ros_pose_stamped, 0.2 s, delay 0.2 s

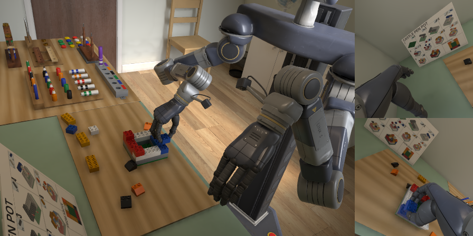R 408 -179 105, 1 0 -100, 97 -23 1, 26, tips 15 26 125, 23 67 126, 6 67 125, -10 43 56, -22 42 51. L 547 187 287, 0 0 -100, -100 0 0, 96, tips 15 12 123, 21 -106 124, 4 -106 125, -13 -107 122, -28 -104 102. Base. Camera 962 393 718, -61 -57 -55, -74 66 12
right_pose: {position: {x: 0.4078, y: -0.1789, z: 0.1050}, orientation: {x: 0.784, y: 0.621, z: 0.003, w: 0.002}}
right_gripper: {position: 0.0264}
right_thumb: {thumb_x: 0.0150, thumb_y: 0.0258, thumb_z: 0.1246}
right_index: {index_x: 0.0233, index_y: 0.0670, index_z: 0.1255}
right_middle: {middle_x: 0.0061, middle_y: 0.0675, middle_z: 0.1254}
right_ring: {ring_x: -0.0101, ring_y: 0.0426, ring_z: 0.0557}
right_little: {little_x: -0.0218, little_y: 0.0416, little_z: 0.0507}
left_pose: {position: {x: 0.5474, y: 0.1870, z: 0.2873}, orientation: {x: 0.707, y: -0.707, z: -0.001, w: 0.001}}
left_gripper: {position: 0.0960}
left_thumb: {thumb_x: 0.0150, thumb_y: 0.0120, thumb_z: 0.1231}
left_index: {index_x: 0.0211, index_y: -0.1057, index_z: 0.1242}
left_middle: {middle_x: 0.0040, middle_y: -0.1062, middle_z: 0.1253}
left_ring: {ring_x: -0.0126, ring_y: -0.1069, ring_z: 0.1215}
left_little: {little_x: -0.0282, little_y: -0.1044, little_z: 0.1022}
base: {forward: 0.0000, left: 0.0000, turn_left: 0.000}

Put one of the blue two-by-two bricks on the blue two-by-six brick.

right_pose: {position: {x: 0.4064, y: -0.1794, z: 0.0816}, orientation: {x: 0.787, y: 0.618, z: 0.004, w: 0.001}}
right_gripper: {position: 0.0112}
right_thumb: {thumb_x: 0.0170, thumb_y: 0.0456, thumb_z: 0.1190}
right_index: {index_x: 0.0225, index_y: 0.0566, index_z: 0.1227}
right_middle: {middle_x: 0.0053, middle_y: 0.0577, middle_z: 0.1222}
right_ring: {ring_x: -0.0106, ring_y: 0.0422, ring_z: 0.0559}
right_little: {little_x: -0.0211, little_y: 0.0408, little_z: 0.0515}
left_pose: {position: {x: 0.5472, y: 0.1870, z: 0.2874}, orientation: {x: 0.707, y: -0.707, z: -0.001, w: 0.001}}
